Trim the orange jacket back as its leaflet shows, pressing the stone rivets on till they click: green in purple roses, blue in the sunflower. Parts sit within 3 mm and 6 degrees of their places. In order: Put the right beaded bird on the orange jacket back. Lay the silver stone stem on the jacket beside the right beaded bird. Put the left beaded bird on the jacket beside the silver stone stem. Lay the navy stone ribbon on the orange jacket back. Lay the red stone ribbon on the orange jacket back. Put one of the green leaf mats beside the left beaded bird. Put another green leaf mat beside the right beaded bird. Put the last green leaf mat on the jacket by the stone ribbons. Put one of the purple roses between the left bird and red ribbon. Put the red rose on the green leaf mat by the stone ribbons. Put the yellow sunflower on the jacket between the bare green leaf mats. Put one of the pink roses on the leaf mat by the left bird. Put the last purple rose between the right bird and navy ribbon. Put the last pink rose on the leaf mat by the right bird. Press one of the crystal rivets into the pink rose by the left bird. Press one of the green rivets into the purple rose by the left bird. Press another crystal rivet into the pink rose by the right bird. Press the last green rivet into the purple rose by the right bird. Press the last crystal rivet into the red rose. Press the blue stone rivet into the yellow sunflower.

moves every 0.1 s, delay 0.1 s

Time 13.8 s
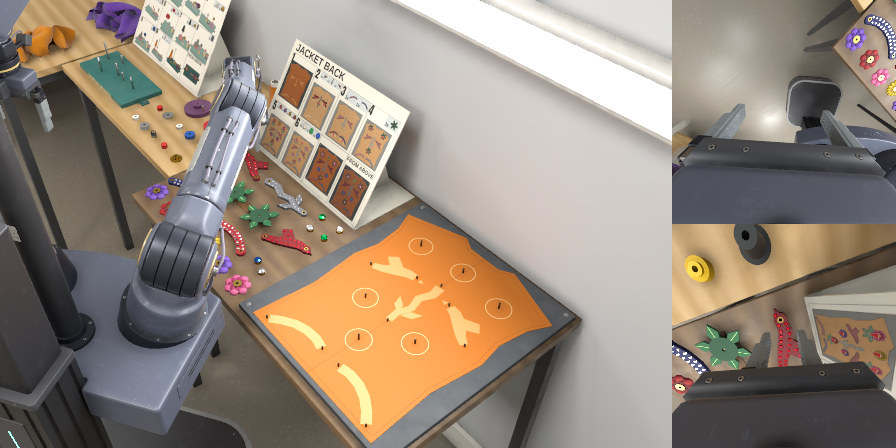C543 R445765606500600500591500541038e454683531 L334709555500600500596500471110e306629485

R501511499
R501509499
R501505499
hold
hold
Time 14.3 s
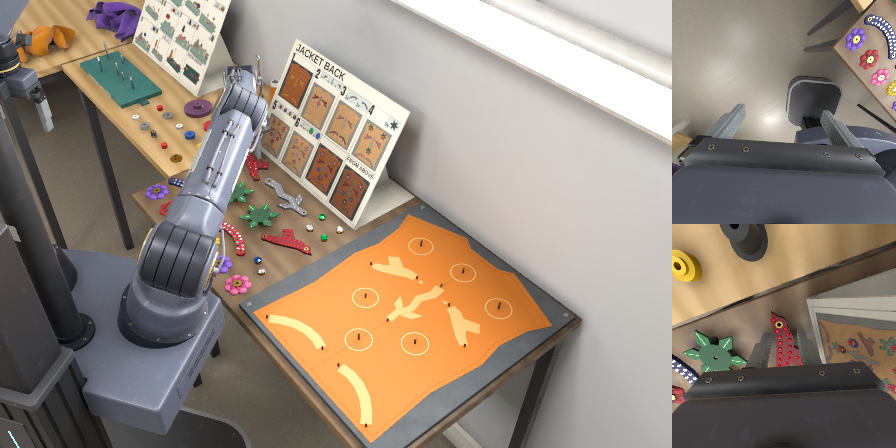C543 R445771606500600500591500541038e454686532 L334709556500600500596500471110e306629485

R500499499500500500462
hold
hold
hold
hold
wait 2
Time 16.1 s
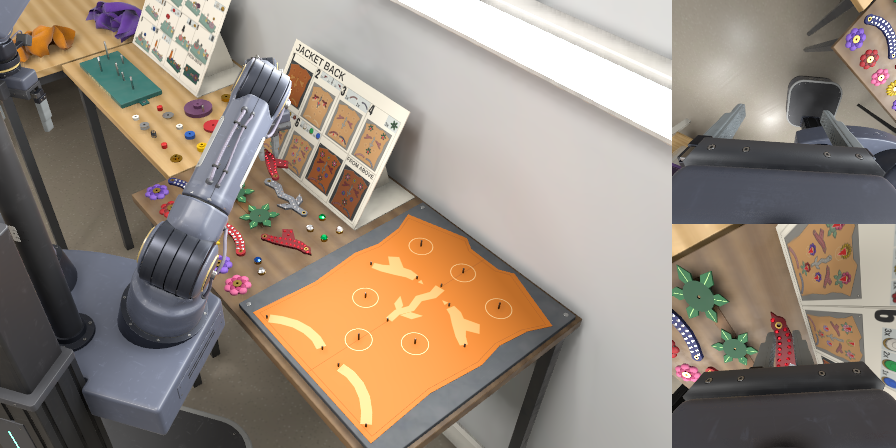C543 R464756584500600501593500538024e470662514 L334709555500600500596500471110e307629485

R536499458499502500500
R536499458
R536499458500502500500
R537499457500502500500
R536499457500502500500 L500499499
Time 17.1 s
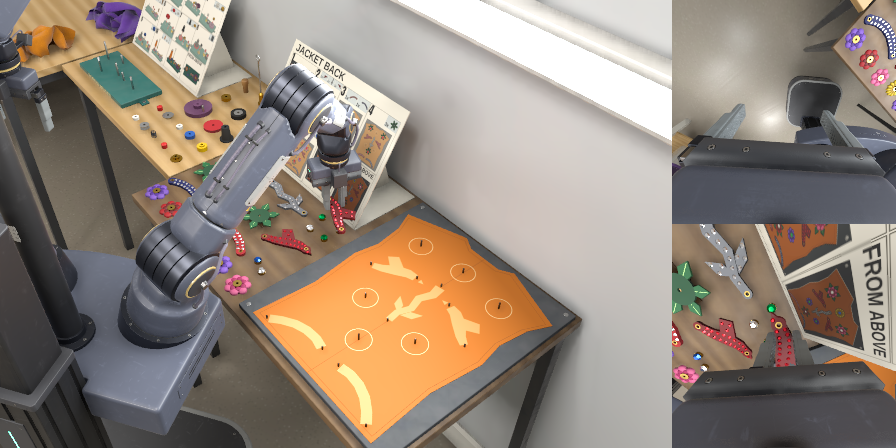C543 R502756540500600500595500531024e486648483 L334709555500600500596500471110e307629485

R535499459500502500500
R536499458
R535499459500502499500
R536499458500502499500
R535499458500502500500e507502478
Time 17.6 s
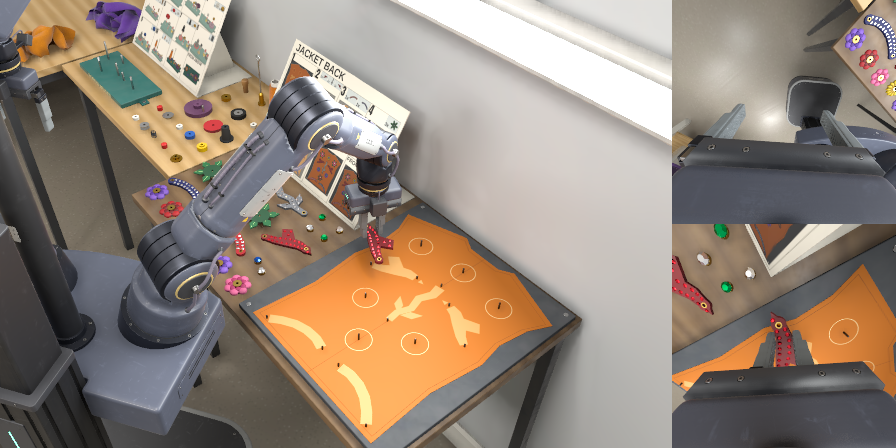C543 R524756515500600500596500528024e490646467 L334709555500600500596500471110e307629485

R536499458499502500500
R535499459500502500500
R536500457500502499500
R536502457500502499500
R535504459500502500500
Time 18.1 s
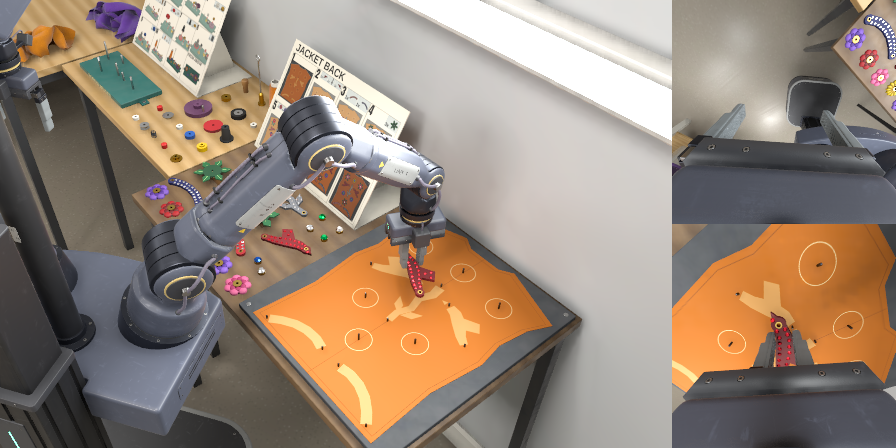C543 R544756492500600500597500524024e494649457 L334709555500600500596500471110e307629485

R535507459500502500500
R533509461
R527509467500501499500
R518507477500502499500
R510504487
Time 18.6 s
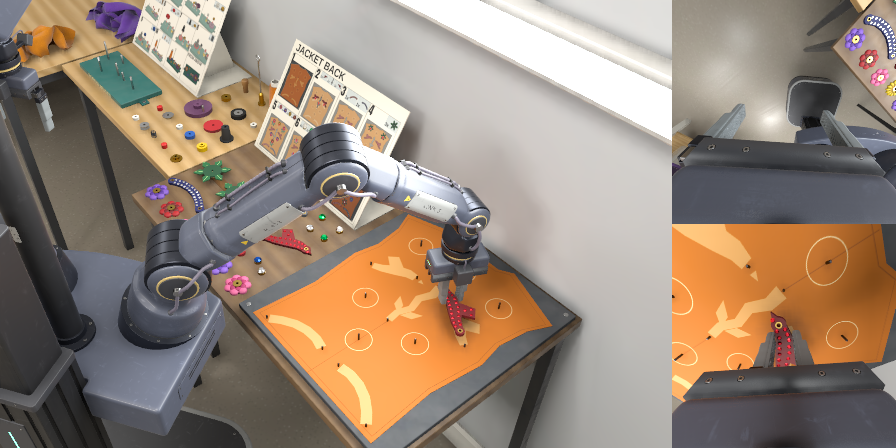C543 R561761474500600500598500521024e501656452 L335709555500600500596500471110e307629485

R504502495
hold
R499499499
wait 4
R498499500
R498499501
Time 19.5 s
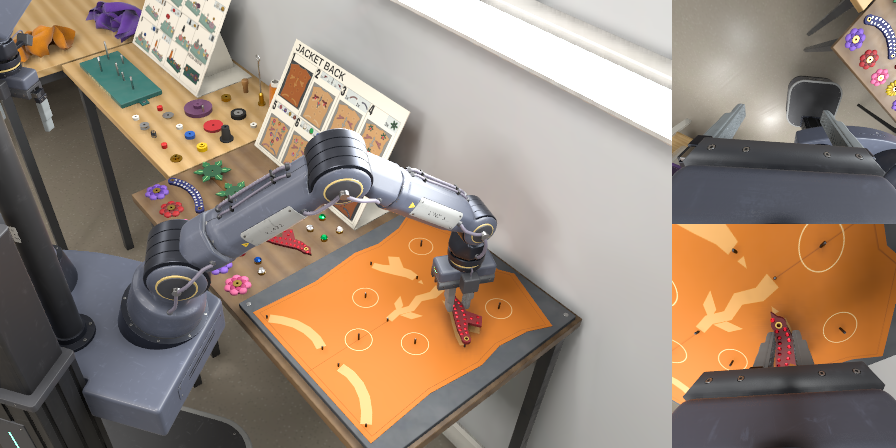C543 R562762473500600500598500521024e502657451 L335709555500600500596500471110e307629485

hold
hold
hold
R499502499500499500500
R499506500
R499507500
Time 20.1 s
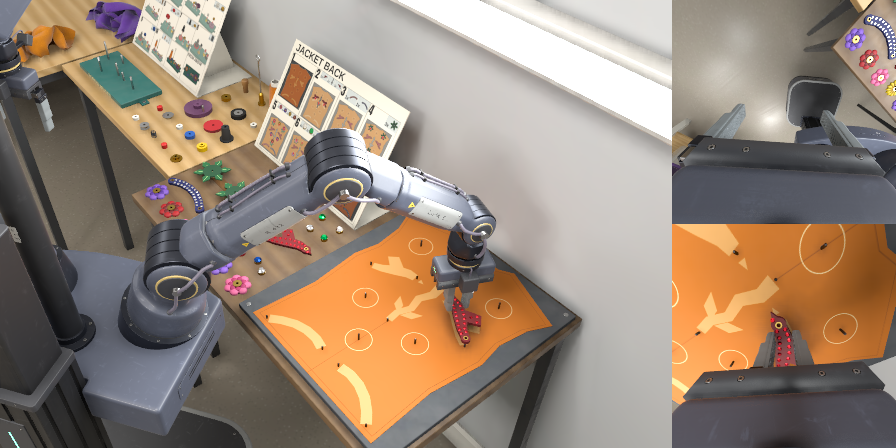C543 R561763473500600500598500521024e502658452 L334709555500600500596500471110e307629485

R499505500
R499505499
R499505499
R499504499
R499502499
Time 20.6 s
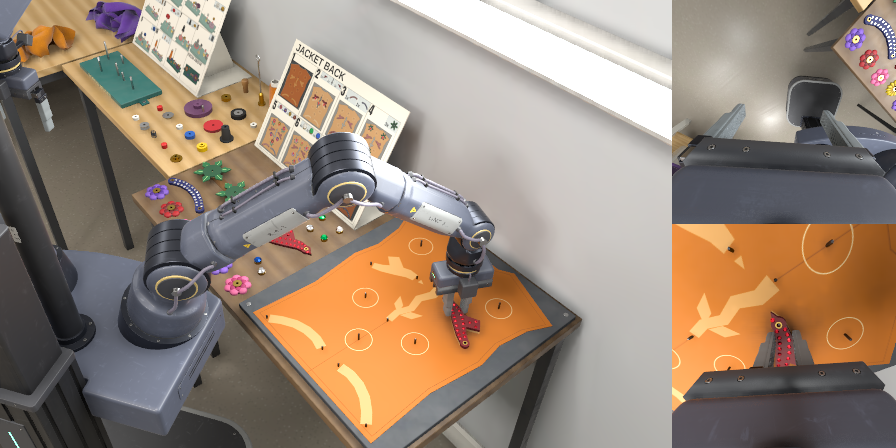C543 R561766473500600500598500522024e503659452 L335709555500600500596500471110e307629485

R499501500
hold
R499499500
hold
R499499499500500500511
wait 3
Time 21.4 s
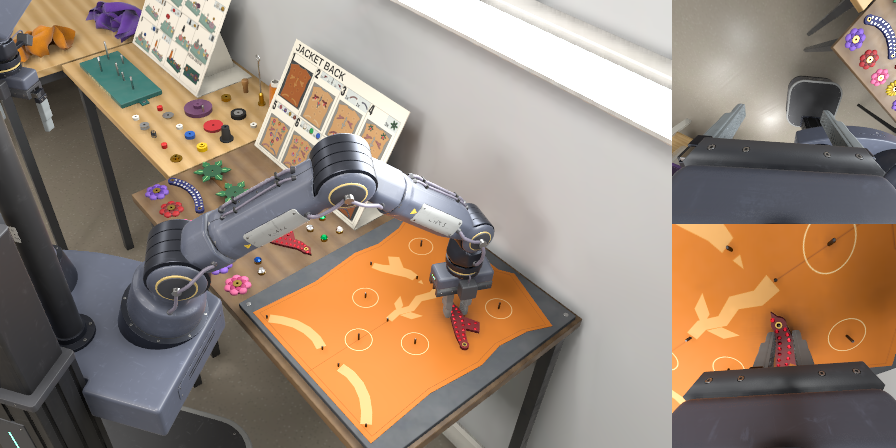C543 R561767473500600500598500522024e504660452 L335709555500600500596500471110e307629485

hold
R499499500
hold
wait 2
R499494499
R499489500
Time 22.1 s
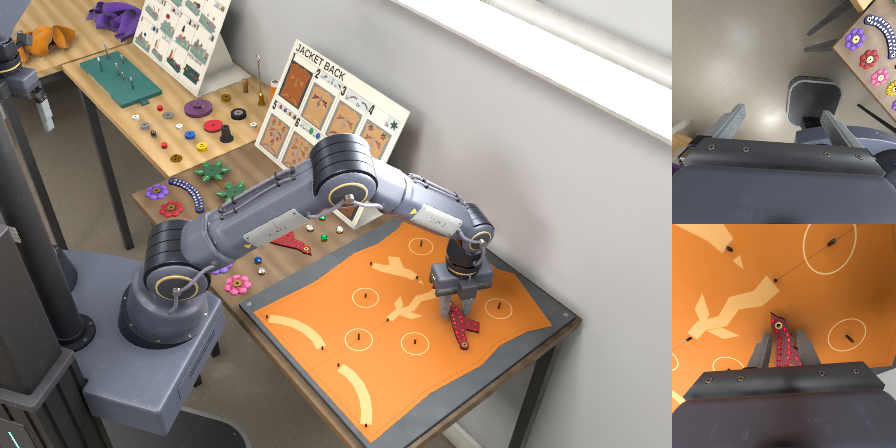C543 R561767473500600500598500522035e504660452 L335709555500600500596500471110e307629485

R496483503
R492479507500499500500
R482479517500497500500
R473482526500497500500
R466488533500496500500
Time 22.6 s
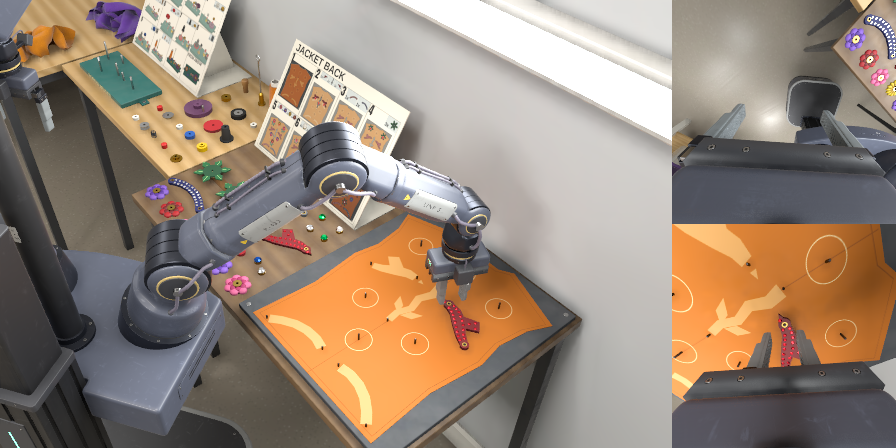C543 R556758479500600500597500524035e497652453 L335709555500600500596500471110e307629485

R463495537500495501500
R463499537500495501500
R463499536500496500500
R462498537501496500500
R463499537500496500500
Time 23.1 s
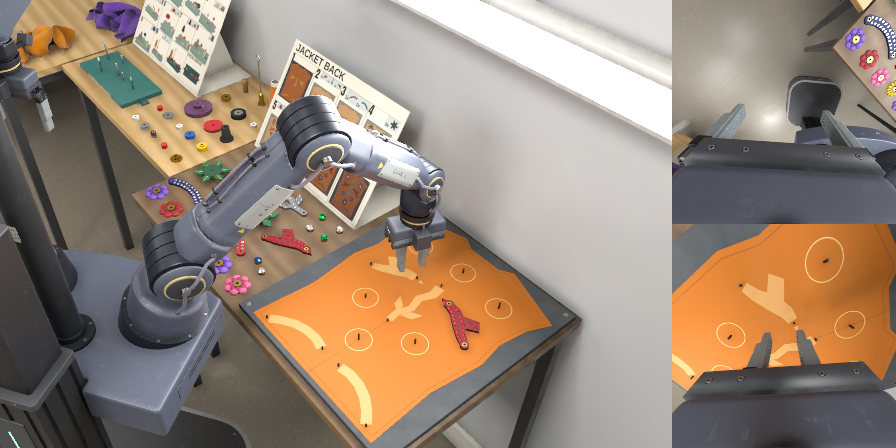C543 R536756499500600500595500532035e491646460 L334709555500600500596500471110e307629485

R462499538500495500500e496498513
R463499537500495500500
R463500536501496501500
R462500538501495501500
R462499538500495500500
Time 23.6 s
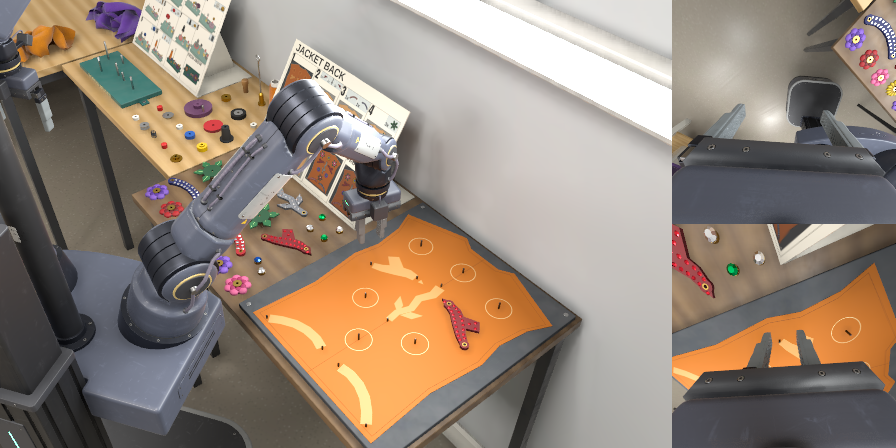C543 R515756520500600500592500540035e489645469 L334709555500600500596500471110e307629485

R463499536500496500500
R463499537500496500500
R464499537500495500500
R464499536501495500500
R462500537501496500500
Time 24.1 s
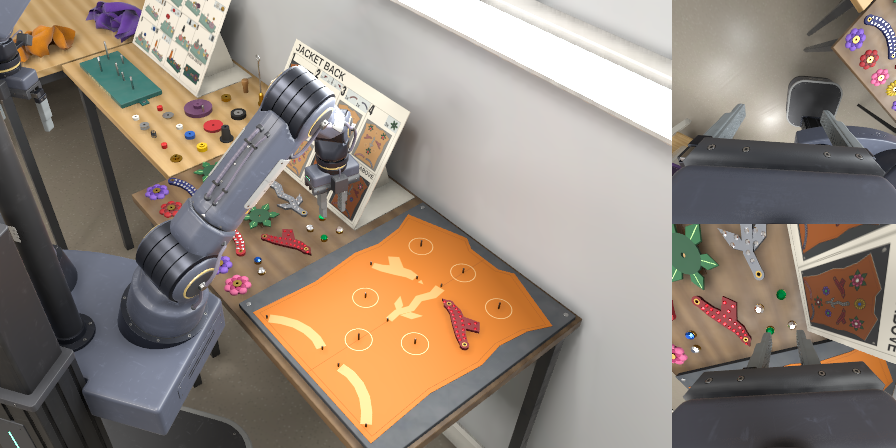C543 R495756541500600499588500548035e485648483 L334709555500600500596500471110e307629485

R462503538500496500500
R463506537500495500500
R464510536500495500500
R466513534501496500500
R471514528501497500500
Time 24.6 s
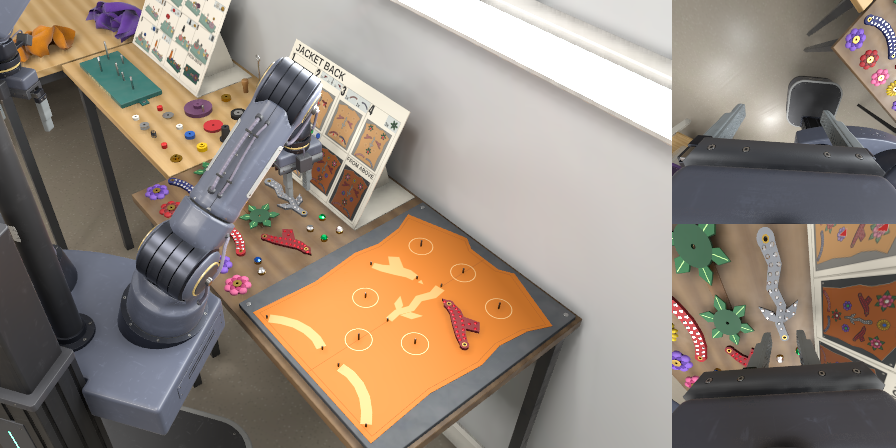C543 R475759562500600499583500556035e479655501 L334709555500600500596500471110e307629485

R480511519500498500500
R488507511500498501500
R496504504
R499502500501500500500
R500500499
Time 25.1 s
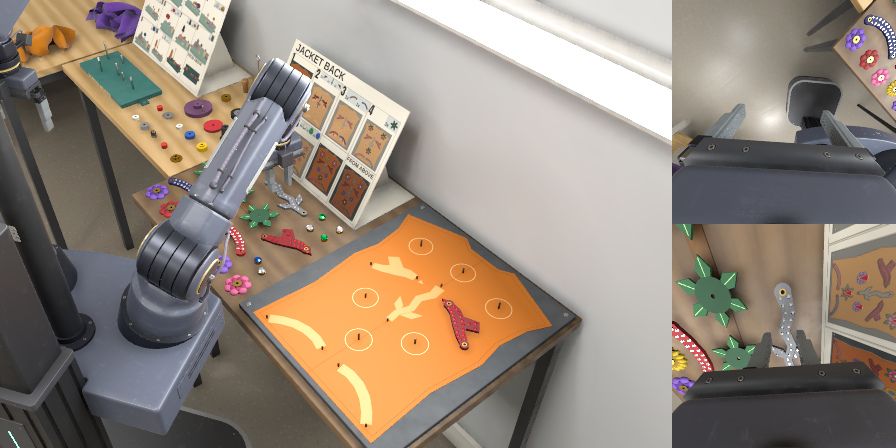C543 R467764569500600499581501558035e477659507 L334709555500600500596500471110e307629485

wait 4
R501499499
hold
hold
hold
R501504498
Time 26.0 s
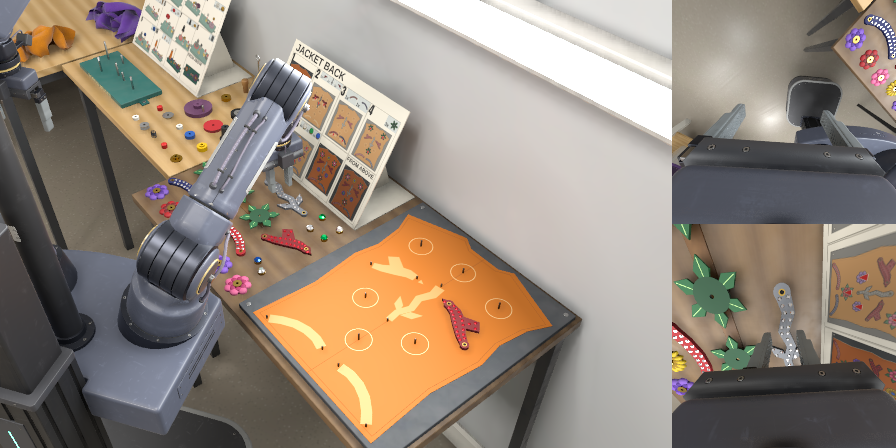C543 R468764569500600500581500558035e477659507 L334709555500600500596500471110e307629485

R502509498
R501511499
R501511500
R501508499
R500505499
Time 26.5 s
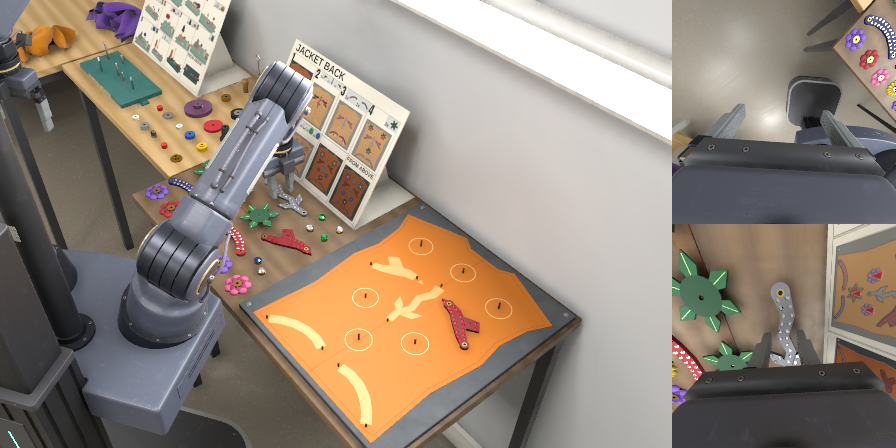C543 R468770569500600500581500558035e477662509 L334709556500600500596500471110e307629485

hold
R500500499
R500499499500500500465
hold
hold
hold
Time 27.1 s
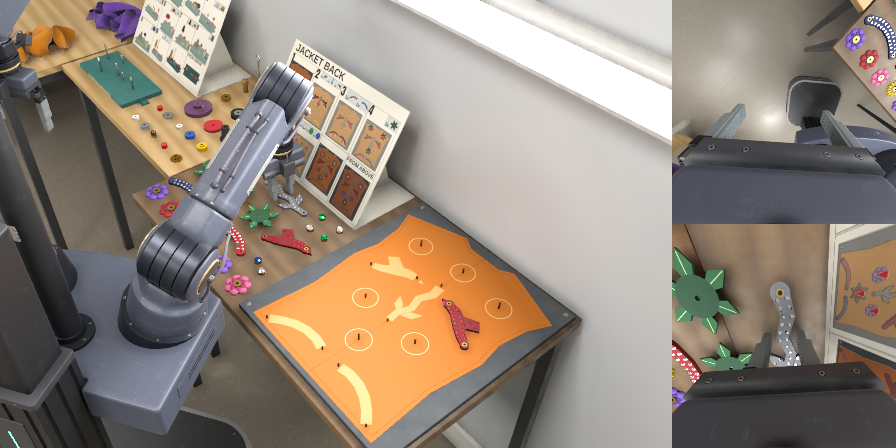C543 R468770569500600500581500558024e477662509 L334709555500600500596500471110e307629485

R500500499
hold
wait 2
R500493499e503499497
R500486498
R502478496500501500500
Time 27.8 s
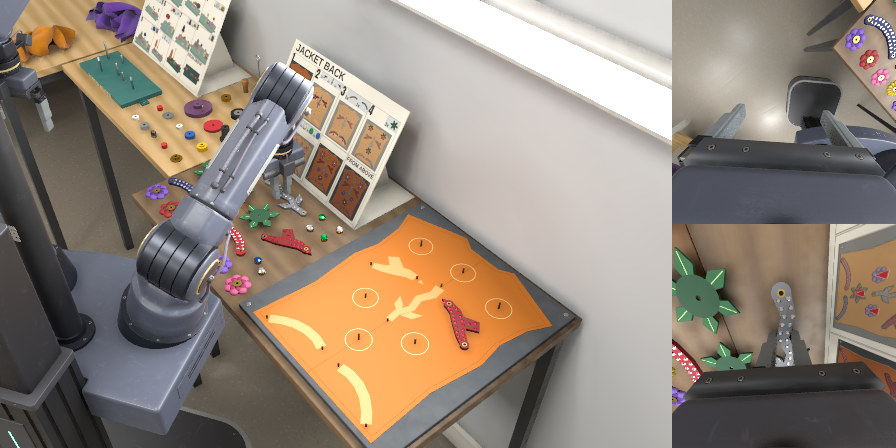C543 R468769569500600500582500558020e478661507 L334709556500600500596500471110e307629485

R506474493500503500500
R514474484500508500500
R521478475500513500500
R527486468500516500500
R529495466500517500500
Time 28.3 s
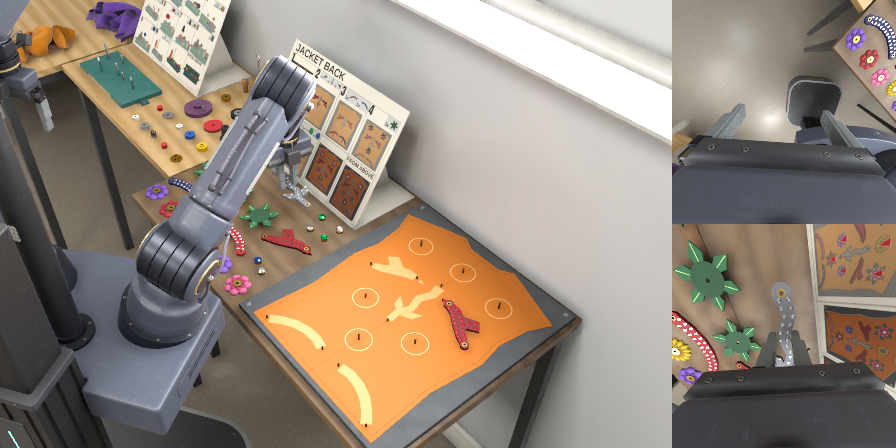C543 R474757563500600500588500548020e479653498 L334709556500600500596500471110e307629485

R530499465500518500500
R530499465500518500500
R530499465500517500500
R529499465500517500500
R530499465499518500500
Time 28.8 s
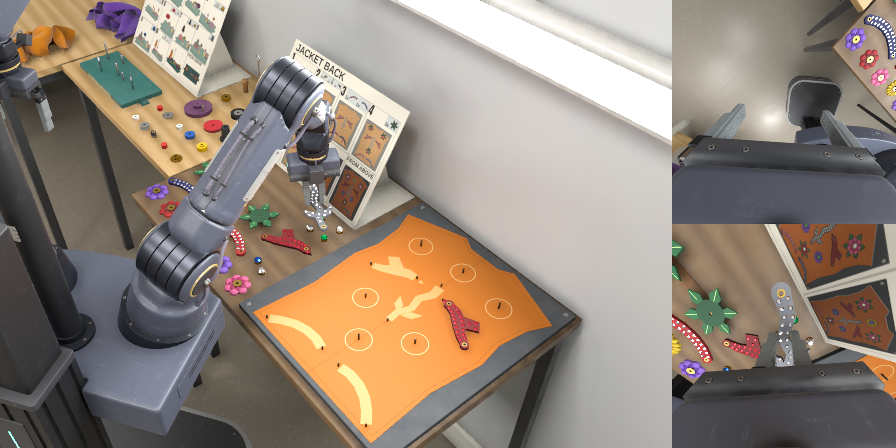C543 R490756544500600500599500517020e483646485 L334709555500600500596500471110e307629485

R529499466499518500500
R530500465500517500500
R529499466500517500500
R530499464500518500500
R529499465500517500500
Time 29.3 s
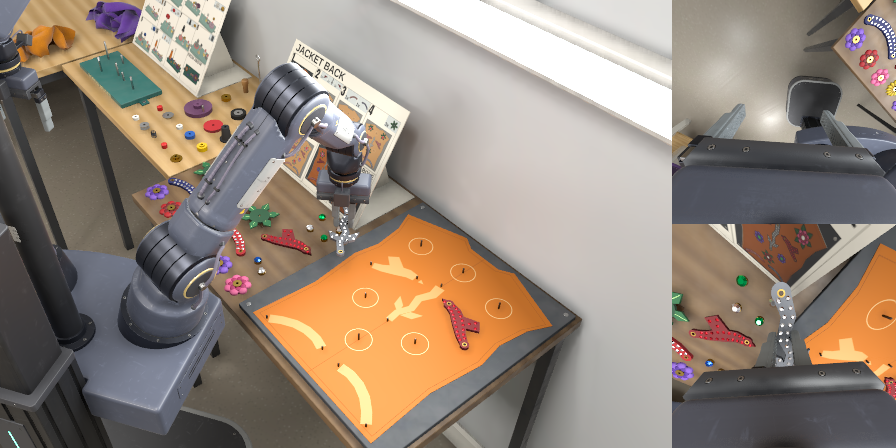C543 R509756523500600500598500479020e484643471 L334709555500600500596500471110e307629485

R529499466500517500500
R530500465500518499500
R529500466500517499500
R529500466500518500500
R529501466500517500500
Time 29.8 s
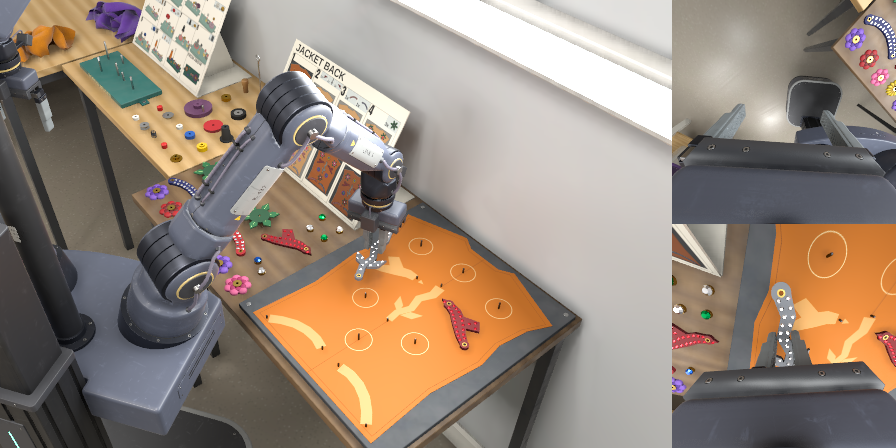C543 R525756505500600500586500448020e486642464 L334709555500600500596500471110e307629485

R530504464500518500500
R528507466500517500500
R527509467500516499500
R522509474500513499500
R516508481500510500500
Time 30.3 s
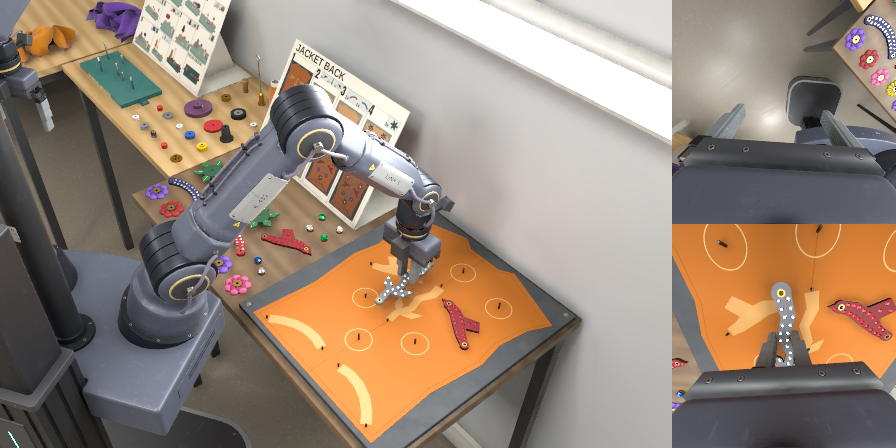C543 R540759488500600500567500426020e490645462 L334709555500600500596500471110e307629485

R508505489499505500500
R503502495500502499500
hold
R499499499500500500500
hold
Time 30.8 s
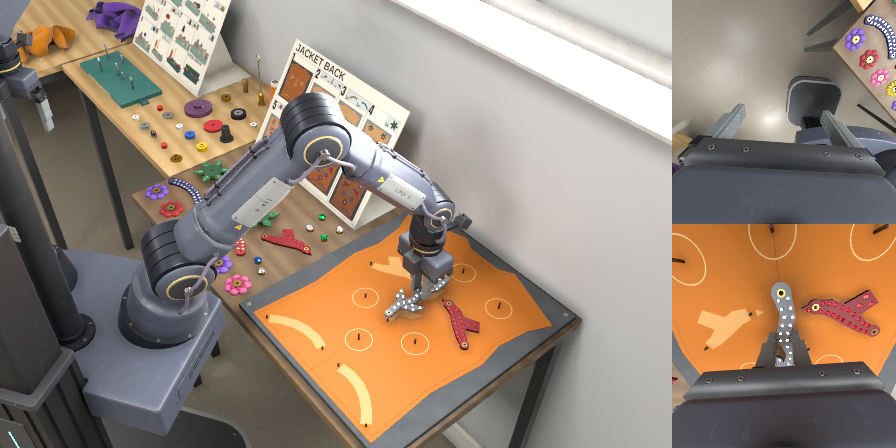C543 R545762483500600500559500419020e493648461 L334709555500600500596500471110e307629485

R499499500
hold
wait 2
R498499500
hold
hold
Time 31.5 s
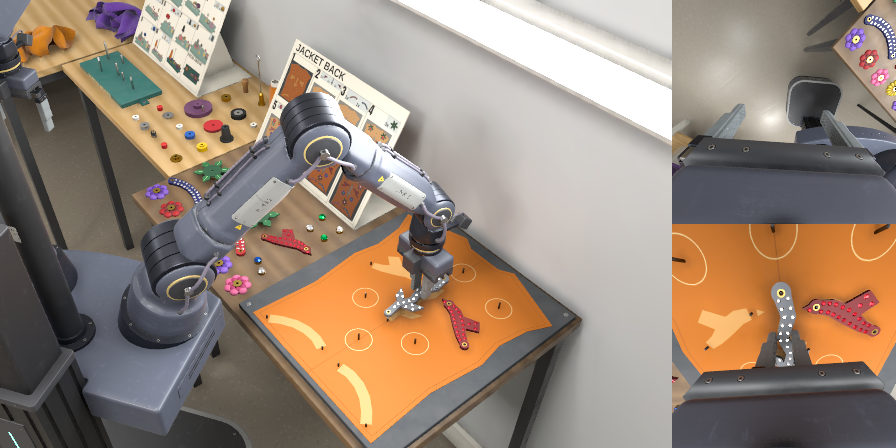C543 R544762483500600500559500419020e493648461 L334709555500600500596500471110e307629485

hold
R499502499
R499505498500499500500
R499506498
R499505499
R499504500
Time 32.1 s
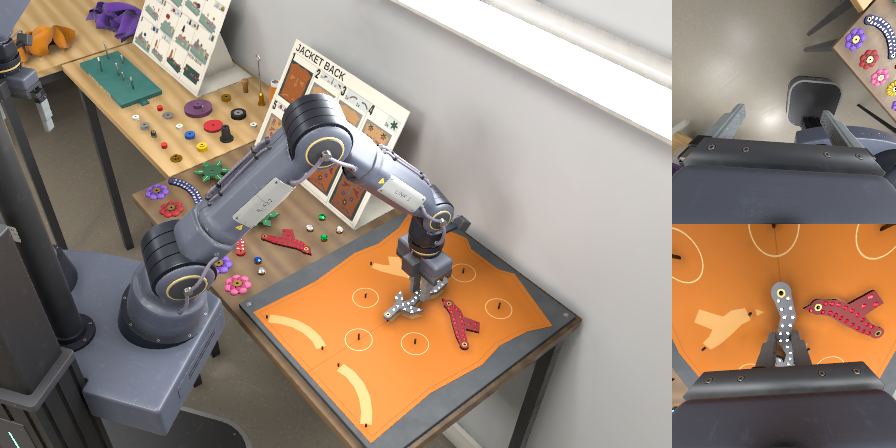C543 R544764483500600500560500420020e494649462 L334709555500600500596500471110e307629485

R499505500
R499504499
R499503499
hold
hold
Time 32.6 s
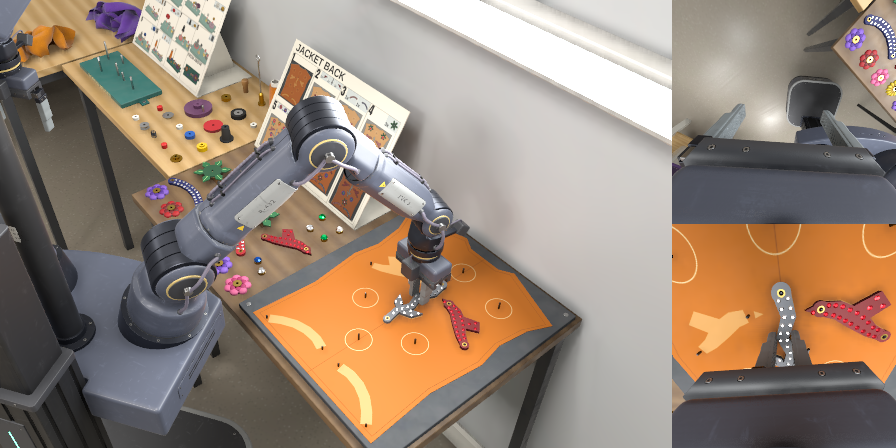C543 R544767483500600500560500420020e495650462 L334709555500600500596500471110e307629485

hold
R499499499500500500511
hold
hold
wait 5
R500495500
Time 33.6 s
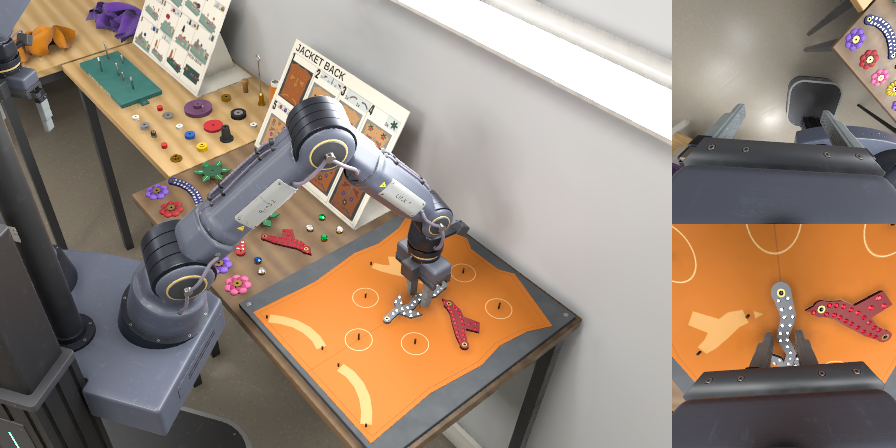C543 R544767483500600500560500420031e495650462 L334709555500600500596500471110e307629485

R499489500
R496483501500501500500e492492493
R491480504500504500500
R482481510500509500500
R472483518501513500506
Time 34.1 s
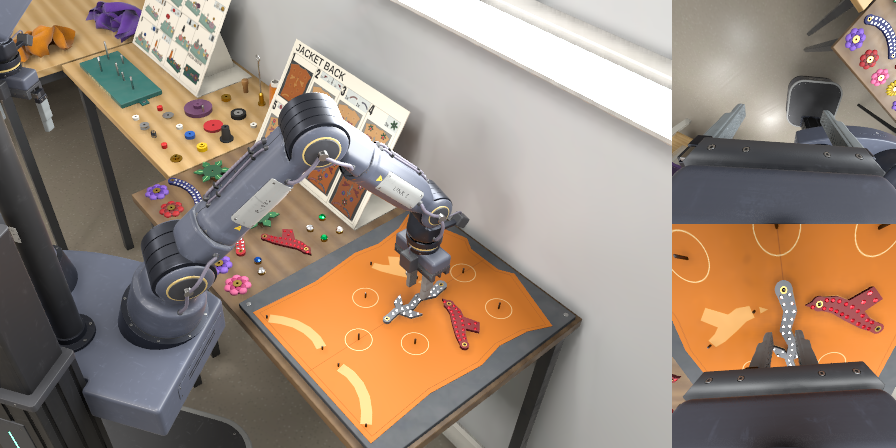C543 R541759484500600500556500417031e490645460 L334709555500600500596500471110e307630485

R465489523500517500500
R461495525500519500500
R461499525500519500500
R462499524500519500500
R461499525500519501500
